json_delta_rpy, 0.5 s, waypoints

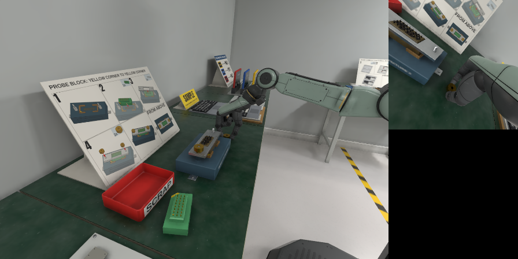R 538 58 20, 0 0 -100, 96 29 0, 11, tips 20 34 149, 21 75 150, 8 54 76, -13 52 67. Camera 206 703 353, 56 -72 -40, -78 -62 3

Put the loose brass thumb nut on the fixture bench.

{"arm": {"position": {"x": 0.0, "y": -0.1, "z": 10.5}, "rotation": {"roll": -0.2, "pitch": -0.1, "yaw": 0.1}, "grip": 0.12, "thumb": {"thumb_x": -0.1, "thumb_y": -2.5, "thumb_z": 0.2}, "index": {"index_x": 0.0, "index_y": 0.9, "index_z": 0.0}, "middle": {"middle_x": 0.0, "middle_y": -0.4, "middle_z": 0.2}, "ring": {"ring_x": 0.0, "ring_y": 0.0, "ring_z": -0.1}}}
